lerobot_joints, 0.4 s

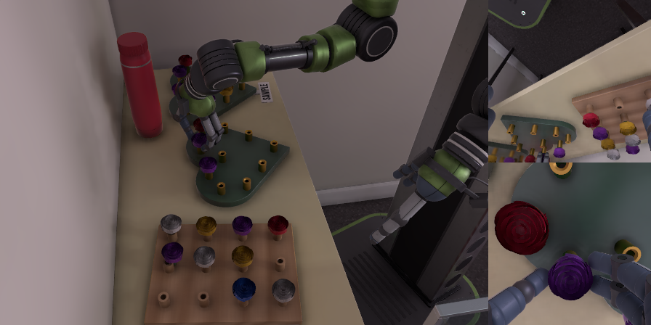R joints 2 -4 103 -35 -81 -117, 468 -298 60, 0 0 -100, -42 91 0, 32, tips 0 -25 145, 12 24 146, -12 24 146. L joints -28 -42 143 -25 -62 -109, 298 118 165, 21 -37 -91, 86 50 0, 126, tips 0 75 145, 12 -74 147, -12 -74 147. Torso joints 680. Base. Camera 746 409 744, -34 -61 -71, -87 49 0
{"right_j1.pos": 2.1, "right_j2.pos": -3.7, "right_j3.pos": 103.0, "right_j4.pos": -35.5, "right_j5.pos": -80.6, "right_j6.pos": -116.9, "right_grip.pos": 26, "right_thumb_x.pos": 0.0, "right_thumb_y.pos": -25.3, "right_thumb_z.pos": 144.8, "right_index_x.pos": 11.5, "right_index_y.pos": 24.4, "right_index_z.pos": 146.3, "right_middle_x.pos": -11.5, "right_middle_y.pos": 23.6, "right_middle_z.pos": 146.0, "left_j1.pos": -27.7, "left_j2.pos": -41.6, "left_j3.pos": 143.0, "left_j4.pos": -25.0, "left_j5.pos": -62.2, "left_j6.pos": -109.0, "left_grip.pos": 100, "left_thumb_x.pos": 0.0, "left_thumb_y.pos": 75.2, "left_thumb_z.pos": 145.4, "left_index_x.pos": 11.5, "left_index_y.pos": -74.1, "left_index_z.pos": 146.5, "left_middle_x.pos": -11.5, "left_middle_y.pos": -74.1, "left_middle_z.pos": 146.5, "t1.pos": 680.4, "forward.pos": 0.0, "left.pos": 0.0, "turn_left.pos": 0.0}

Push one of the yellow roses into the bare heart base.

{"right_j1.pos": 2.1, "right_j2.pos": -3.7, "right_j3.pos": 103.1, "right_j4.pos": -35.5, "right_j5.pos": -80.6, "right_j6.pos": -116.9, "right_grip.pos": 40, "right_thumb_x.pos": 0.0, "right_thumb_y.pos": -34.6, "right_thumb_z.pos": 144.9, "right_index_x.pos": 11.5, "right_index_y.pos": 32.8, "right_index_z.pos": 146.3, "right_middle_x.pos": -11.5, "right_middle_y.pos": 32.9, "right_middle_z.pos": 146.0, "left_j1.pos": -27.7, "left_j2.pos": -41.6, "left_j3.pos": 143.1, "left_j4.pos": -24.9, "left_j5.pos": -62.1, "left_j6.pos": -109.1, "left_grip.pos": 100, "left_thumb_x.pos": 0.0, "left_thumb_y.pos": 75.2, "left_thumb_z.pos": 145.4, "left_index_x.pos": 11.5, "left_index_y.pos": -74.1, "left_index_z.pos": 146.5, "left_middle_x.pos": -11.5, "left_middle_y.pos": -74.1, "left_middle_z.pos": 146.5, "t1.pos": 680.4, "forward.pos": -0.1, "left.pos": 0.0, "turn_left.pos": 0.0}
